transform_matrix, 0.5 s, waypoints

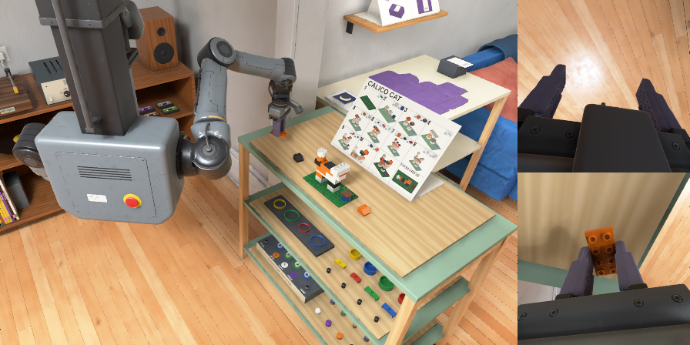R 535 -423 866, 0 0 -100, -90 43 0, 31. L 535 176 602, 0 0 -100, 0 -100 0, 94. Base. Camera -851 -429 1755, 78 5 -62, 8 -100 2
right matrix: -0.428 -0.904 0.004 0.535 -0.904 0.428 -0.002 -0.423 0.000 -0.004 -1.000 0.866; gripper: 0.031
left matrix: 1.000 0.000 0.000 0.535 0.000 -1.000 0.000 0.176 0.000 0.000 -1.000 0.602; gripper: 0.094
base: 0.000 0.000 0.000

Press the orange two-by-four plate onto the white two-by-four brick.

right matrix: -0.072 -0.997 0.001 0.448 -0.997 0.072 -0.002 -0.494 0.002 -0.001 -1.000 0.945; gripper: 0.019
left matrix: 1.000 0.000 0.000 0.534 0.000 -1.000 0.000 0.176 0.000 0.000 -1.000 0.602
